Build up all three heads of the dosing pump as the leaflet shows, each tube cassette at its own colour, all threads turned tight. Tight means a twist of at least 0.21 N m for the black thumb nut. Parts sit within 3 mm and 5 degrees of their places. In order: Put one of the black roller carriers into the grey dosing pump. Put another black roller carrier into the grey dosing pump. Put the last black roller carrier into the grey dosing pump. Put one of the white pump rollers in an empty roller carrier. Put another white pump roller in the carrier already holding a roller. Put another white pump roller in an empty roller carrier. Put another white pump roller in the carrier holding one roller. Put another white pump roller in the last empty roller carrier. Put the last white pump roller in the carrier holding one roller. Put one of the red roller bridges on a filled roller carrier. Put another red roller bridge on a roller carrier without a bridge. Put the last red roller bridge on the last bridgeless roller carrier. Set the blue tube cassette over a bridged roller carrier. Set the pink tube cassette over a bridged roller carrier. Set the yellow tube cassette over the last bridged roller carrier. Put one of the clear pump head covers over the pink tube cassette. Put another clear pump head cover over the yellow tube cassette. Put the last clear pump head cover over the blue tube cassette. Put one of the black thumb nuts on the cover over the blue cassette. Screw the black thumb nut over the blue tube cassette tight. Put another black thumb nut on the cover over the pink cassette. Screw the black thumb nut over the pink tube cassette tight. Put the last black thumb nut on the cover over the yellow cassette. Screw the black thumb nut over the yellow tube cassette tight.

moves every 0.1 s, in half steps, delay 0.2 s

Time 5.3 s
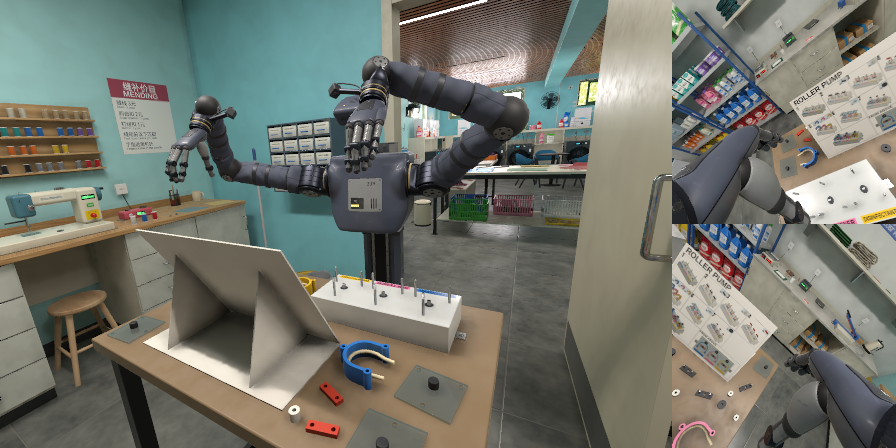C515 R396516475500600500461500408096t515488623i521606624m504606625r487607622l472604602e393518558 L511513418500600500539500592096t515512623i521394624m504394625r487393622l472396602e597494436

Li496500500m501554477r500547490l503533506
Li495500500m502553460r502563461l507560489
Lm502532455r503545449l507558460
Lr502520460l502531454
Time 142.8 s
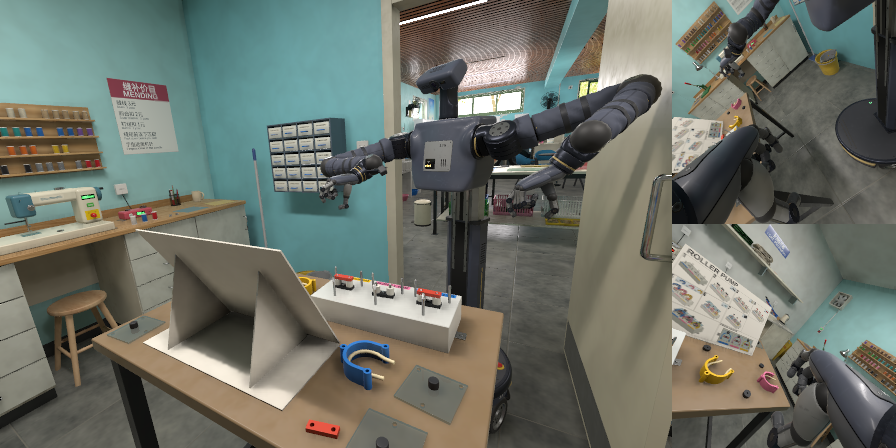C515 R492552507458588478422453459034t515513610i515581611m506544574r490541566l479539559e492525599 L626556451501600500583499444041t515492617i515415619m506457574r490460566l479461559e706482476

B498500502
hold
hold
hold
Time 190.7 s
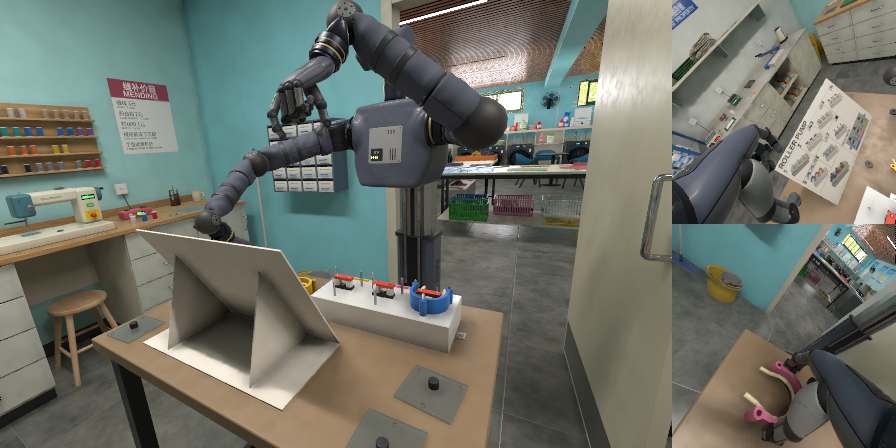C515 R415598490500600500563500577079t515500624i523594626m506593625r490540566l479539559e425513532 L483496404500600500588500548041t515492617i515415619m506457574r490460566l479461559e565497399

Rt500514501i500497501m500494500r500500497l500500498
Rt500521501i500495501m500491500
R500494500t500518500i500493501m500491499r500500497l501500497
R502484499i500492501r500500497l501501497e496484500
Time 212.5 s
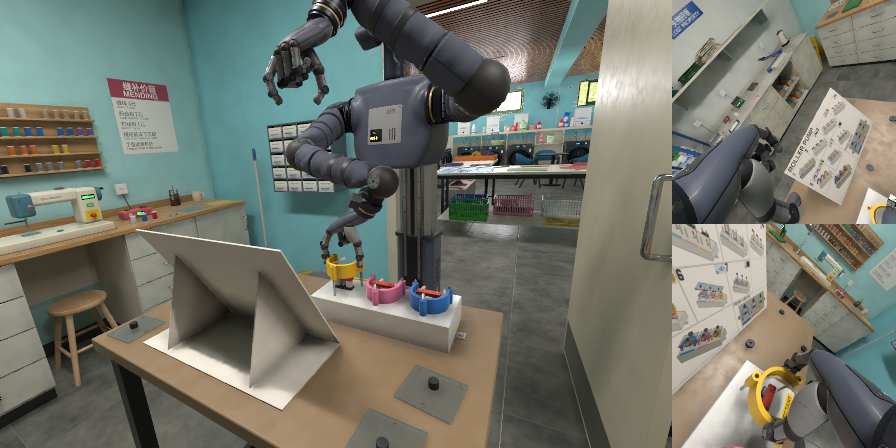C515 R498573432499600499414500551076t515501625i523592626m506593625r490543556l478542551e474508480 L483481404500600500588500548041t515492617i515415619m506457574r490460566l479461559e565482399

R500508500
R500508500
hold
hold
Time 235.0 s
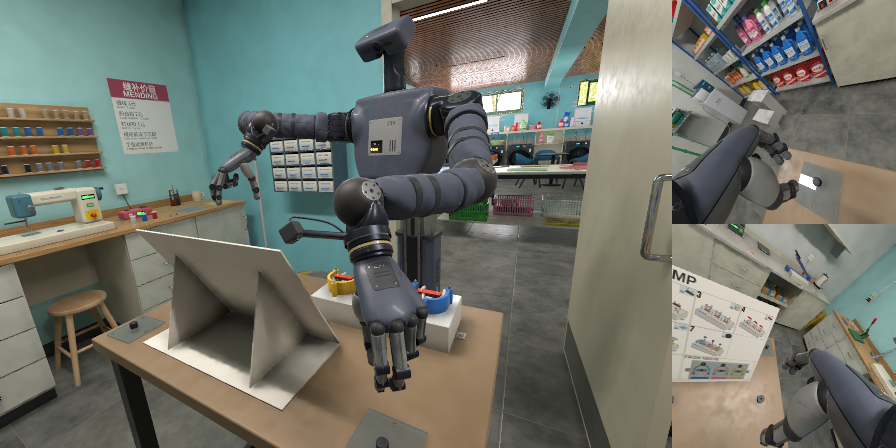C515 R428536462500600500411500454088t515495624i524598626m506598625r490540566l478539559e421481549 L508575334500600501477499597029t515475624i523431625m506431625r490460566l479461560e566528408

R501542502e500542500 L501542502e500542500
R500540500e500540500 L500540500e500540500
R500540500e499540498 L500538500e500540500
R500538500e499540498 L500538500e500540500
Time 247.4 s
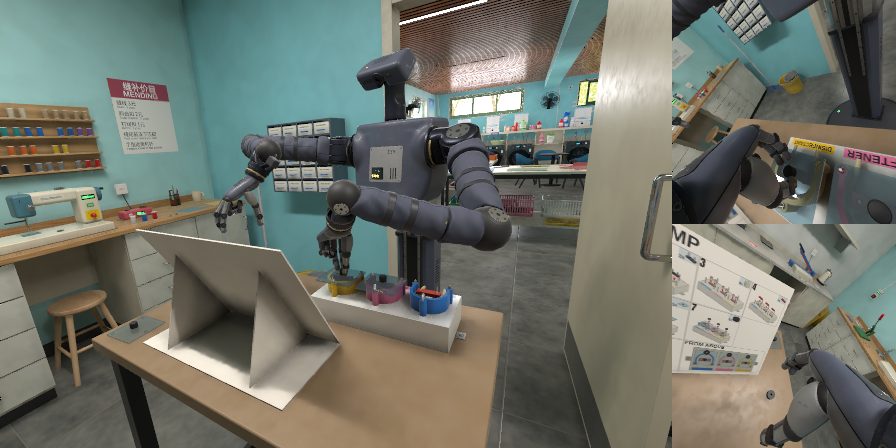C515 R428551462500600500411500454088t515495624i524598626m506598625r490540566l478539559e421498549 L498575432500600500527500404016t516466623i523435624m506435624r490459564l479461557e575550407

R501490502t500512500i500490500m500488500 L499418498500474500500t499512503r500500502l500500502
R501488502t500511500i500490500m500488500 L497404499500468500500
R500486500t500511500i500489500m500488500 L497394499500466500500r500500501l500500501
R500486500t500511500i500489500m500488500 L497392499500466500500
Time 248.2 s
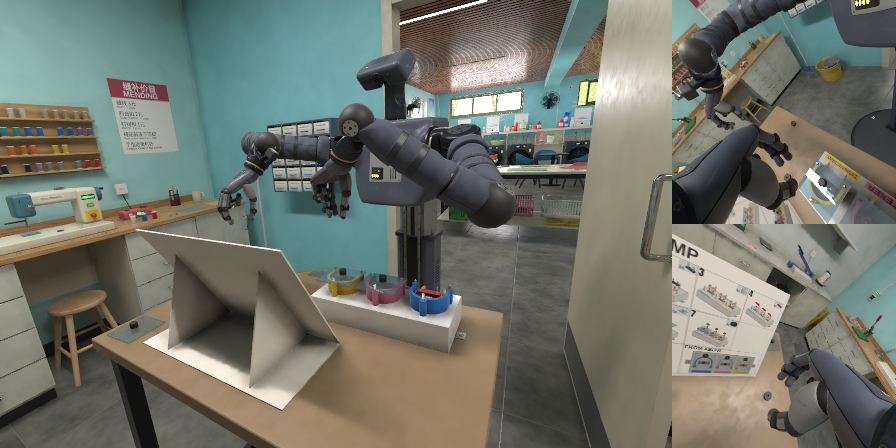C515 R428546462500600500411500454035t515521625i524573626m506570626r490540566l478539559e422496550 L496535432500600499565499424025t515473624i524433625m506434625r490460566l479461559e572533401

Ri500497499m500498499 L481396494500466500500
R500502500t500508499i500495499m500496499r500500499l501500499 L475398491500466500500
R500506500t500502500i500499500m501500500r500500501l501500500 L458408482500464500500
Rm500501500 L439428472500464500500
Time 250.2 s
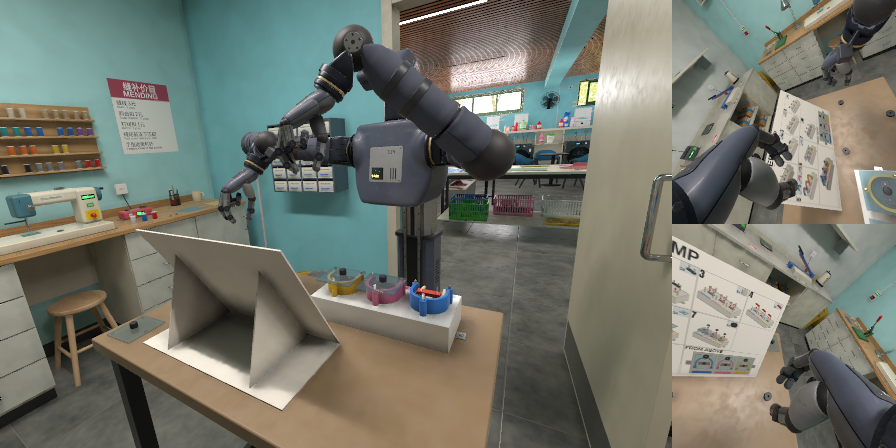C515 R429546459500600500412500452028t515525625i524568625m506569625r490540566l479539559e421496548 L485510402500600500600500501025t515473624i524433625m506434625r490460566l479461559e570511398

R506498494 B500500555
L507500496 B500500564
L504500498 B500500570
B500500574
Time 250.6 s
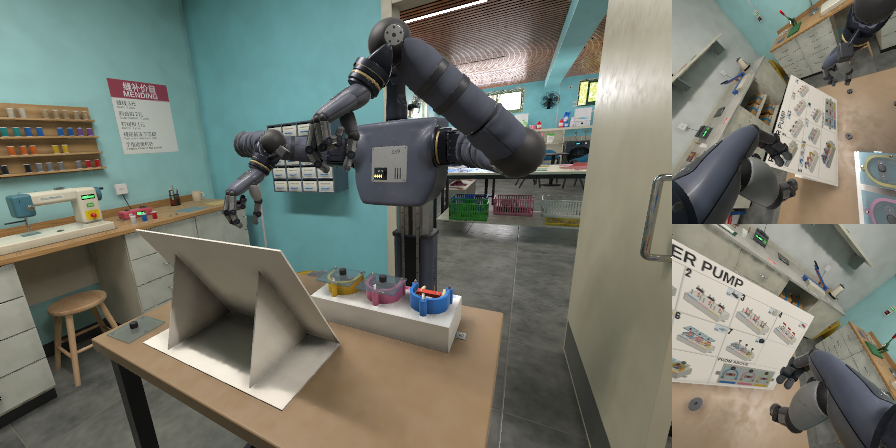C515 R443546438500600500422500438028t515525625i524568625m506569625r490540566l479539559e420496526 L509510391500600500598500519025t515473624i524433625m506434625r490460566l479461559e590511401

R501500502 L501500502 B500500574
B500500570
B500500564
B500500555
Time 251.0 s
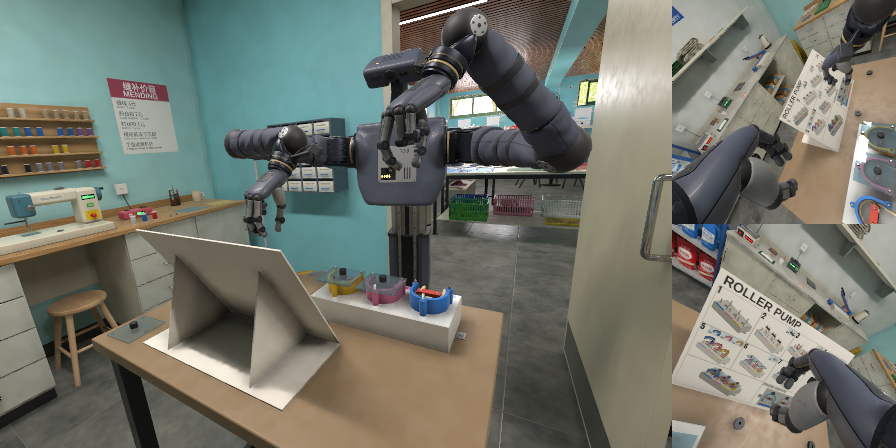C515 R465546416500600500437500423028t515525625i524568625m506569625r490540566l479539559e424496497 L539510384500600500592500539025t515473624i524433625m506434625r490460566l479461559e617511412

L496498502 B500500543
R496500502 B500500529
R495500503 B500500514
R495500503 L494500501
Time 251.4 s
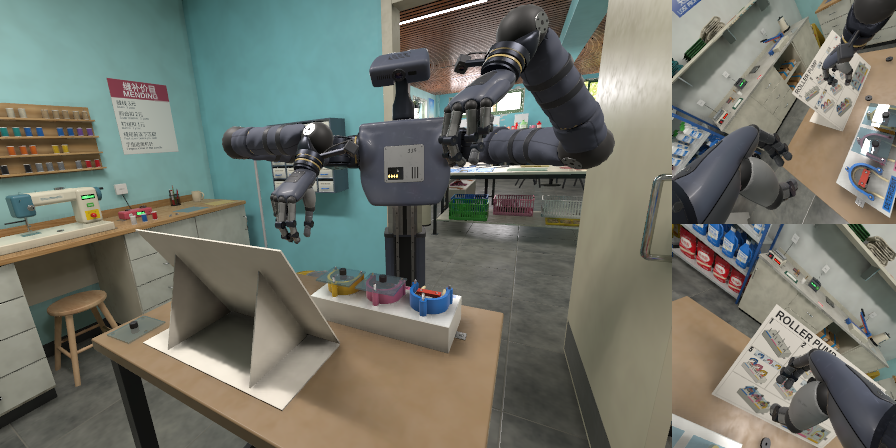C515 R479546406500600500446500416028t515525625i524568625m506569625r490540566l479539559e429496479 L555510383500600500587500549025t515473624i524433625m506434625r490460566l479461559e632511421

hold
hold
hold
hold
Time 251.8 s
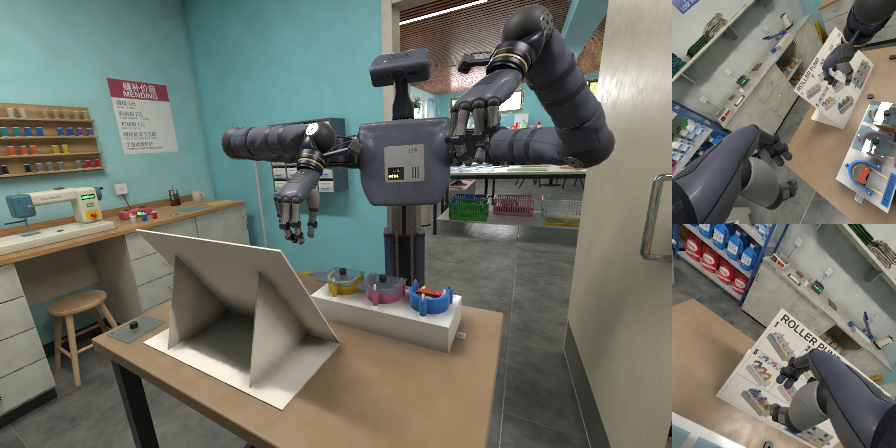C515 R478546406500600500446500416028t515525625i524568625m506569625r490540566l479539559e429496478 L555510383500600500587500550025t515473624i524433625m506434625r490460566l479461559e633511421

R486488512
R465480528
R443482547
R428492560
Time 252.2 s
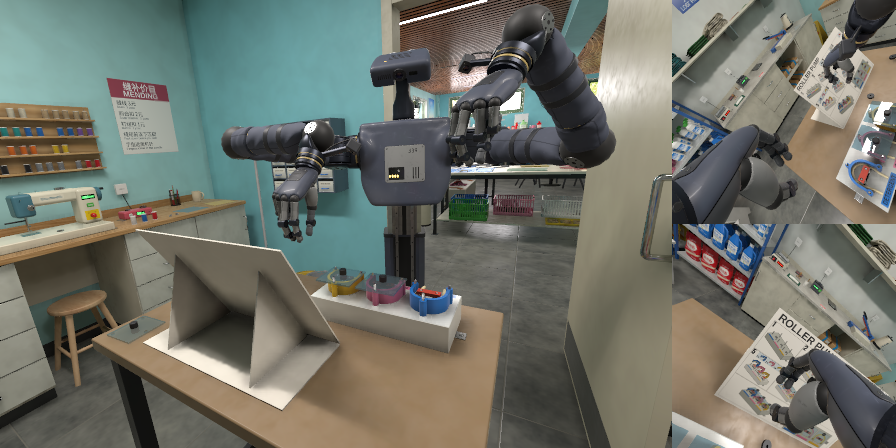C515 R475544409500600500446500416028t515525625i524568625m506569625r490540566l479539559e427496483 L556511383500600500587500549025t515473624i524433625m506434625r490460566l479461559e633511421

R418496567
R416498571
R415500569
R412500568
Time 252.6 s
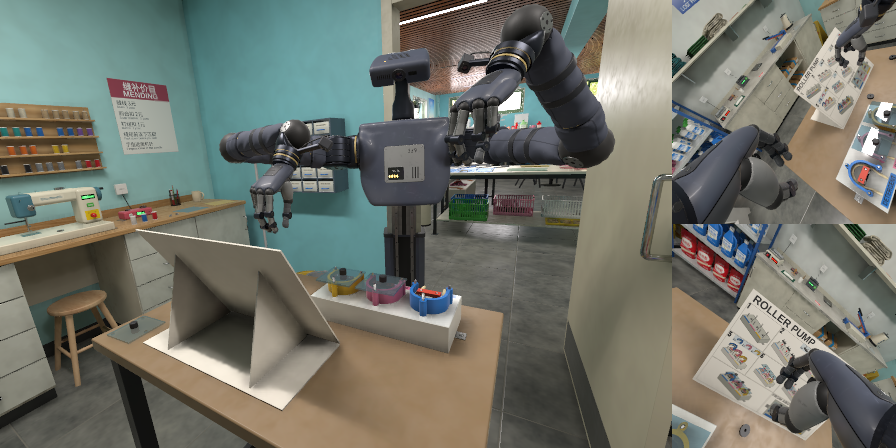C515 R459543422500600499446499416028t515525625i524568625m506569625r490540566l479539559e418500504 L555510383500600500587500549025t515473624i524433625m506434625r490460566l479461559e632511421

R407500564
R404500557
R397500545
R396500534
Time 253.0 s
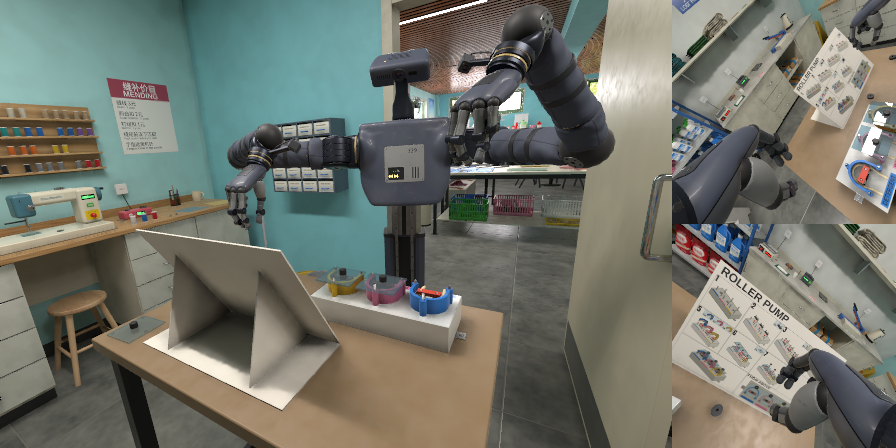C515 R436543437500600499446499416028t515525625i524568625m506569625r490540566l479539559e416507529 L555510383500600500587500549025t515473624i524433625m506434625r490460566l479461559e633511421

R392500520501496502500
R389500506501490502500e508512527
R387500493500488500500e503508505
R388500483500488500500
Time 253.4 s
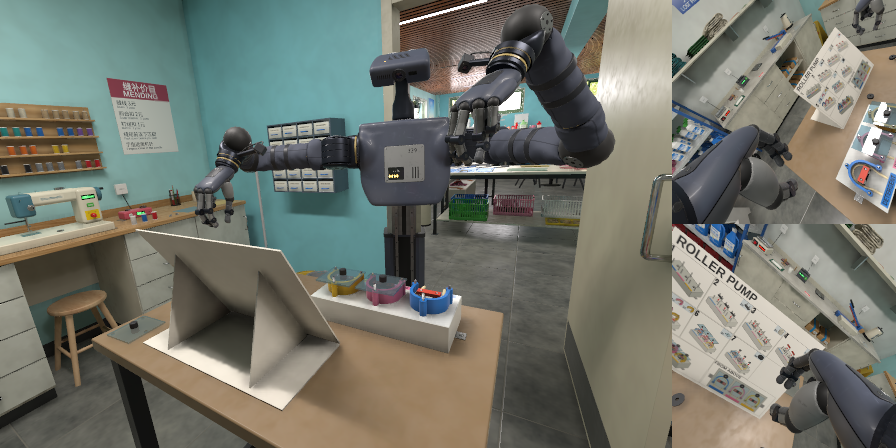C515 R413543441500600500450500413028t515525625i524568625m506569625r490540566l479539559e418510541 L556510383500600500587500550025t515473624i524433625m506434625r490460566l479461559e632511421

R393502472500488500500
R396506463498488501500
R398516460499488503500
R403530460499488503500
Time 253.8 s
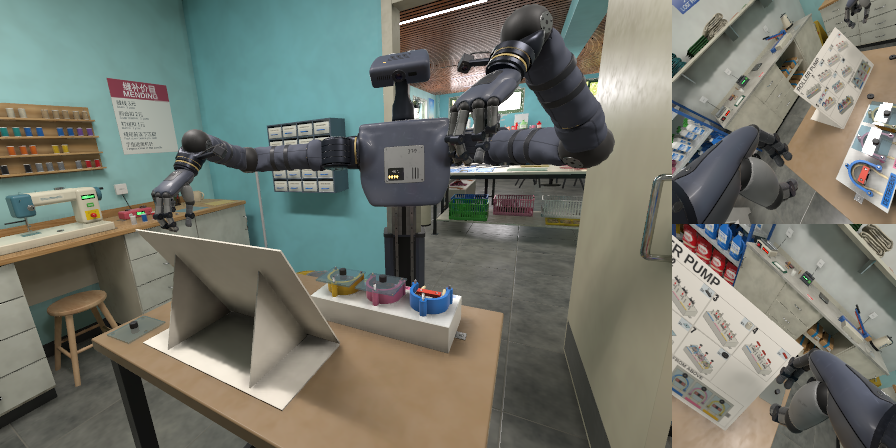C515 R389544435501600500458500409028t515525625i524568625m506569625r490540566l479539559e417509535 L555510383500600500587500549025t515473624i524433625m506434625r490460566l479461559e632511421

R413550461501488502500e496486434
R422568465500488500500e499490432
R437586473498488501500e503498435
R452600478499488503500
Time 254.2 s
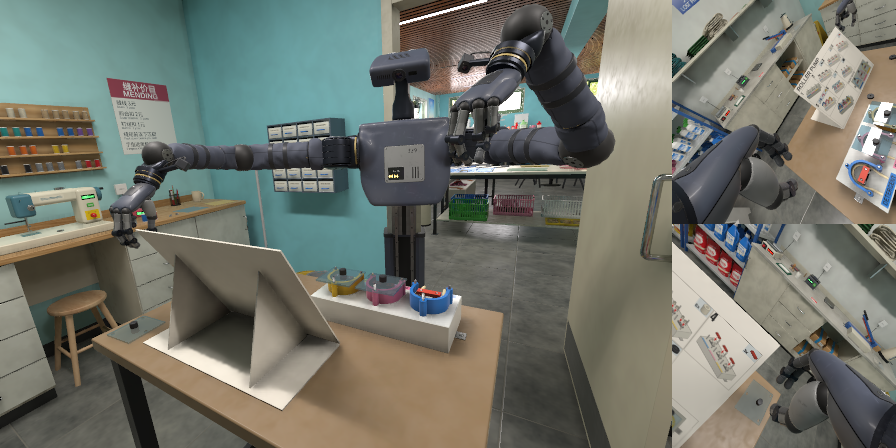C515 R371556427501600500467500406028t515525625i524568625m506569625r490540566l479539559e416506521 L555510383500600500587500549025t515473624i524433625m506434625r490460566l479461559e633511421

R466606484499486503500
R478610489500488500500
R489602492500490500500
R495586496498490501500
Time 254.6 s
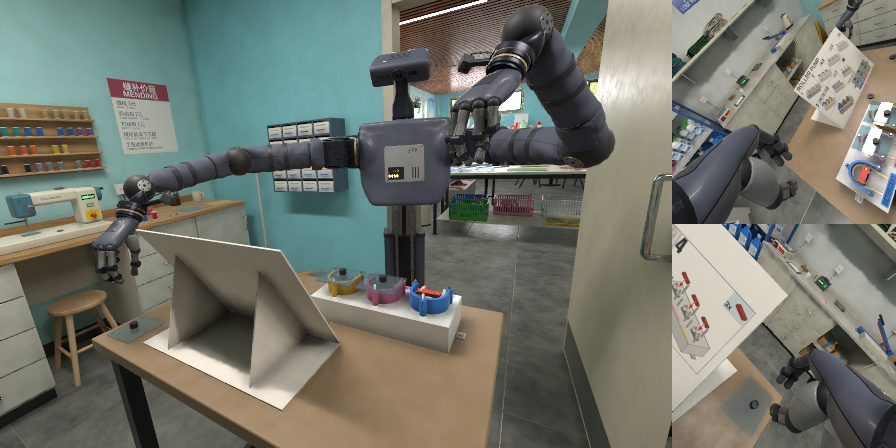C515 R364575424500600500474500403028t515525625i524568625m506569625r490540566l479539559e417511508 L555510383500600500587500549025t515473624i524433625m506434625r490460566l479461559e633511421

R499564498498492501500
R500544500
R500522500500498500500
hold
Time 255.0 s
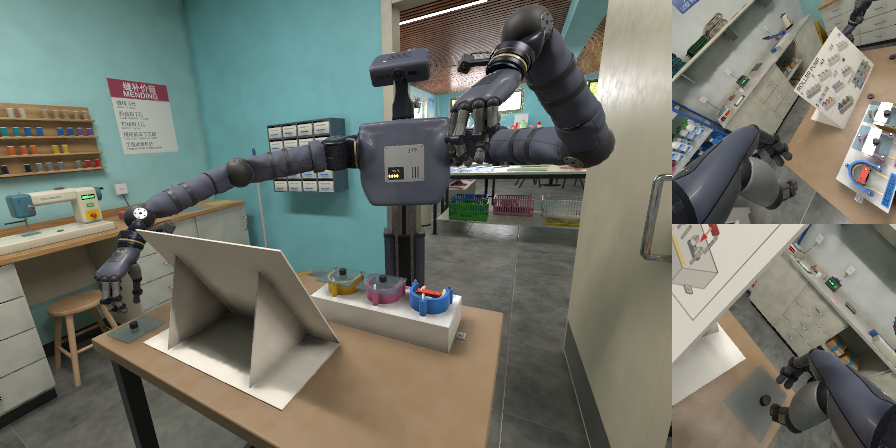C515 R363590424500600499480499402028t515525625i524568625m506569625r490540566l479539559e419519501 L555510383500600500587500549025t515473624i524433625m506434625r490460566l479461559e633511421

hold
hold
hold
hold
R502498499
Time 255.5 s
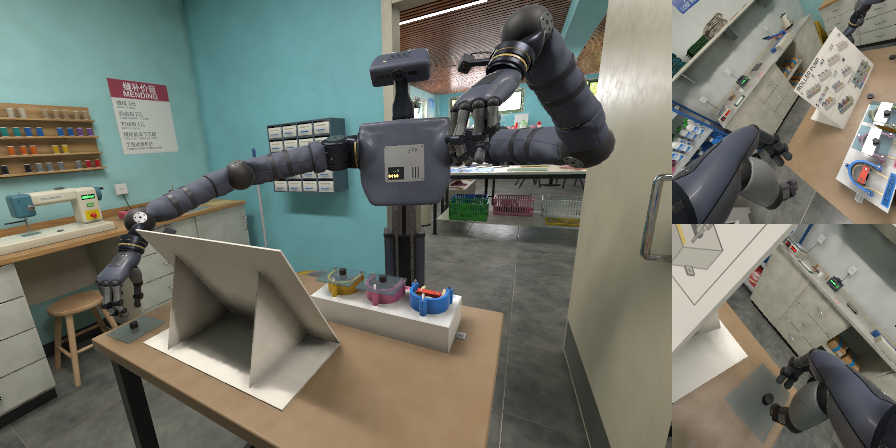C515 R363591424500600499480500402028t515525625i524568625m506569625r490540566l479539559e419520500 L555510383500600500587500549025t515473624i524433625m506434625r490460566l479461559e633511421

hold
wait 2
R499518498
R496538497
R497546499
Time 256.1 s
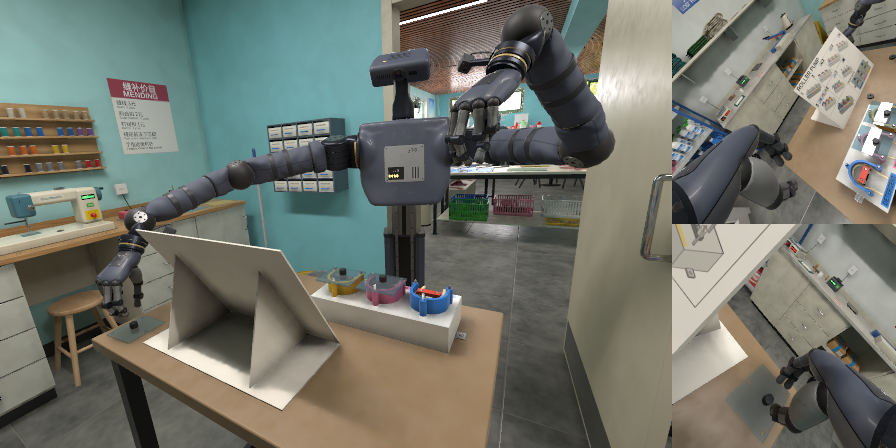C515 R363591424500600499480499402028t515525625i524568625m506569625r490540566l479539559e420521500 L555510383500600500587500549025t515473624i524433625m506434625r490460566l479461559e633511421

R499540498
R500528500
R501518502
R501508502
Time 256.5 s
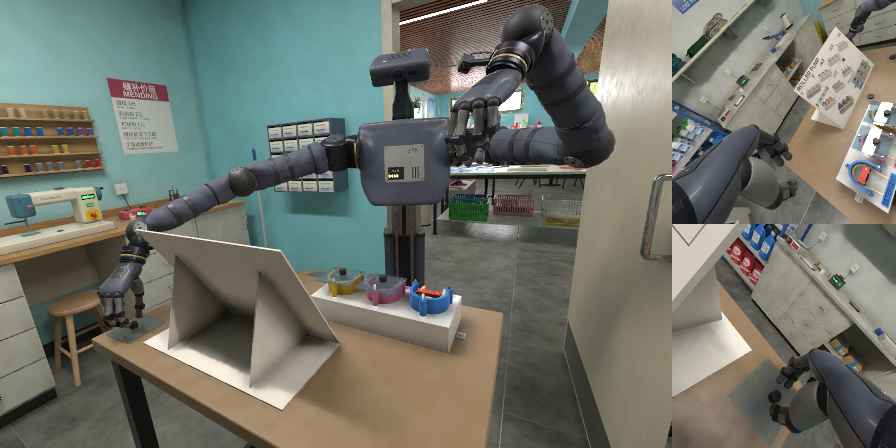C515 R363600423500600499480500402028t515525625i524568625m506569625r490540566l479539559e423527494 L555510383500600500587500549025t515473624i524433625m506434625r490460566l479461559e633511421

hold
R500502500
Rt500505500i500496500m500496500
Ri500495500m500495500
Rt500506500i500495500
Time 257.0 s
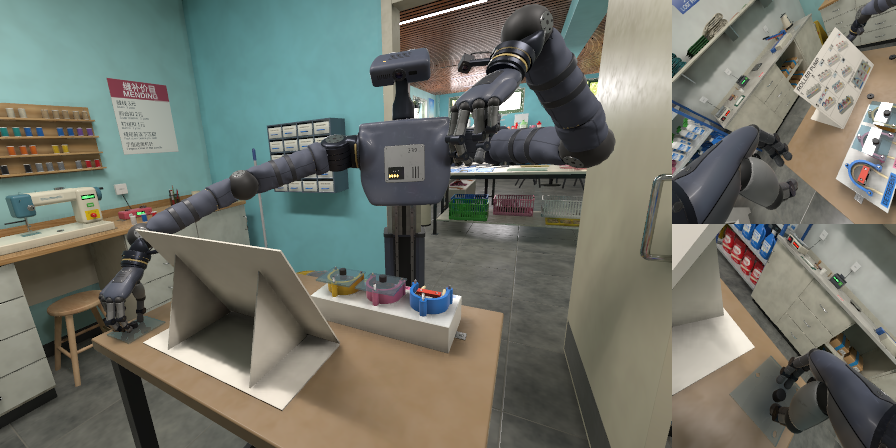C515 R363601423500600500480500402028t515525625i524568625m506568625r490540566l479539559e423528494 L555510383500600500587500549025t515473624i524433625m506434625r490460566l479461559e633511421

Rt500506500i500495500m500495500
Rt500506500i500495500m500495500
Rt500506500i500494500m500495500
Rt500501499i500494500m500495500
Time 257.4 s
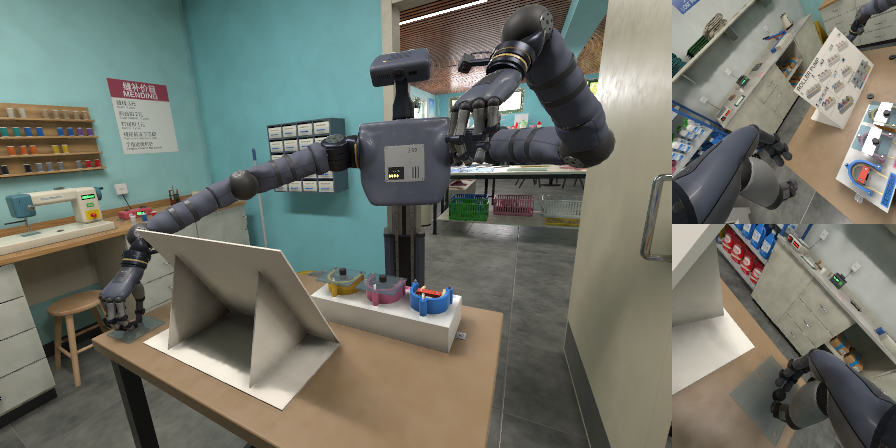C515 R363601423500600500480500402015t515531625i524561626m506561625r490540566l479539559e423527494 L555510383500600500587500549025t515473624i524433625m506434625r490460566l479461559e633511421

Rt500504499i500499500m500499500
Rt501509497i499497498m500498498r500500499l500500499
Rt501516496i499496498m499496498r500500497l500500498
Rt502517494i499494497m499494497l501500497
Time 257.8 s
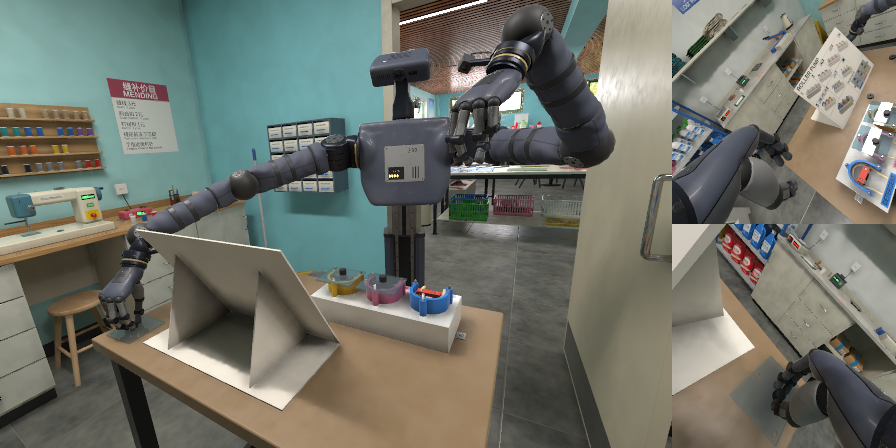C515 R363601423500600500480500402012t515532625i524559626m507559625r490540566l479539559e423527494 L555510383500600500587500549025t515473624i524433625m506434625r490460566l479461559e633511421

R500494500t502515495i499493497r500500497
R500486500i498492497m500493497r500500497l501500497
R498470501t501514496r500500497
R500458500r500500497l500500498e487466518
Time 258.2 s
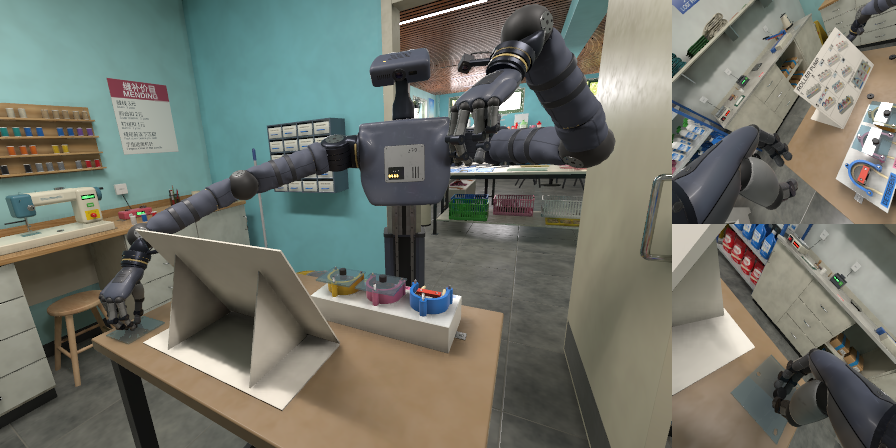C515 R363600423500600500480500402009t515535624i524559625m506559625r490540563l480539557e422526495 L555510383500600500587500549025t515473624i524433625m506434625r490460566l479461559e633511421

R500450500r500500497l500500498
R500450500
R500468500r500501497l500501498
R500486500
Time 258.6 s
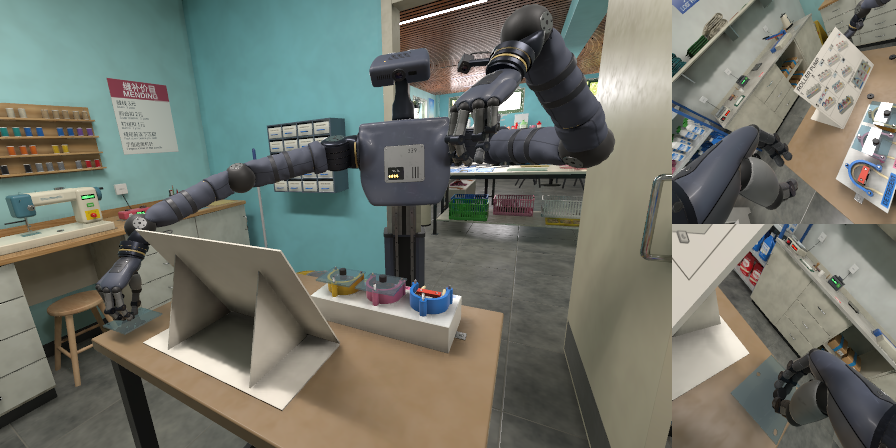C515 R363590423500600499480499402009t515535624i524559625m506559625r490540559l479539553e420520499 L555510383500600500587500549025t515473624i524433625m506434625r490460566l479461559e633511421

hold
hold
Rr499501499l500501499
hold
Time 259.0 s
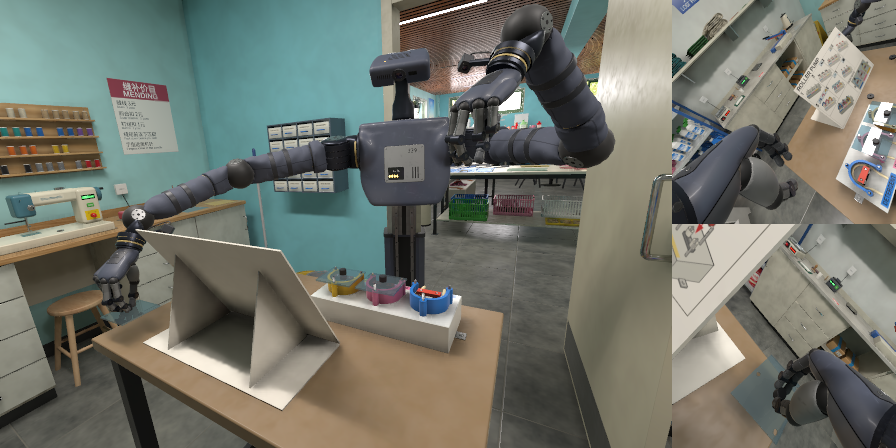C515 R363589423500600500480500402009t515535624i524559625m506559625r490541557l479541552e419519500 L555510383500600500587500549025t515473624i524433625m506434625r490460566l479461559e633511421

hold
R500492500r500502499l500501499e500490500 L500492500e500492500
R500478500e501478502 L500478500e498480501
R501462502e499464503 L501464502e500464500
R501452502e499454503 L501452502e500454500
R501452502e497458504 L501452502e497456499
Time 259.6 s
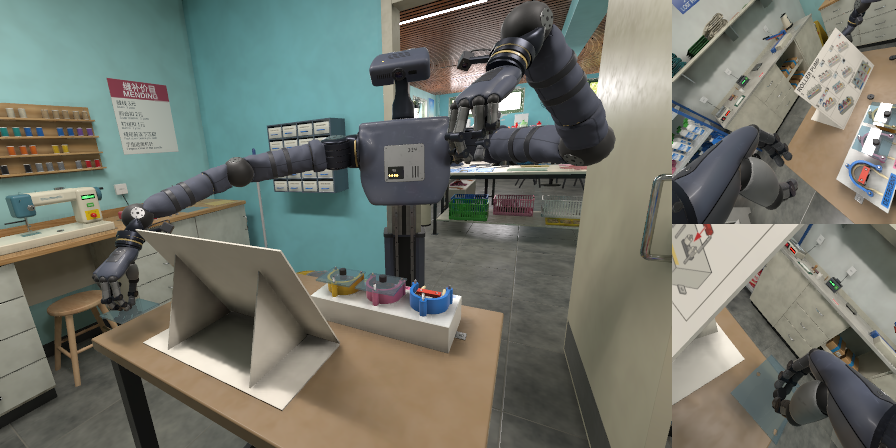C515 R362585423500600499480500402009t515535624i524559625m506559625r490543556l478542551e419514500 L555507383500600500587500549025t515473624i524433625m506434625r490460566l479461559e632507421

R500462500e500468504 L500462500e496468500
R500468500e501470502 L500468500e500470500
R500466500e500464500 L500466500e500466500
R502468499e502466499 L500468500e501468502
